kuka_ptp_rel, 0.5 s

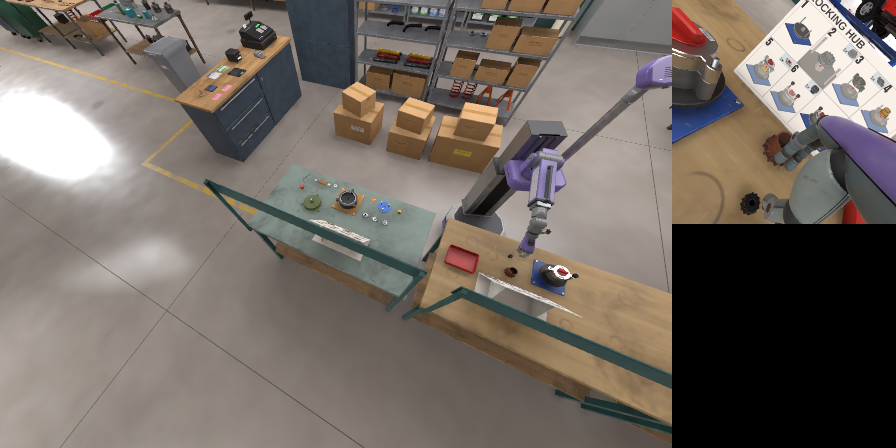R joints 14 85 9 6 -48 -10, 636 -110 116, 0 0 -100, 99 -10 0, 36, tips 15 22 122, 23 73 123, 7 73 123, -9 32 78, -18 32 70. Torso joints 711. Base. Camera 1361 -1116 1626, -45 -16 -88, -17 98 -9

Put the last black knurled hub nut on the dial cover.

PTP_REL {A1 4.99, A2 -4.53, A3 22.8, A4 17.78, A5 -2.79, A6 -32.15}
GRIP(35.5)
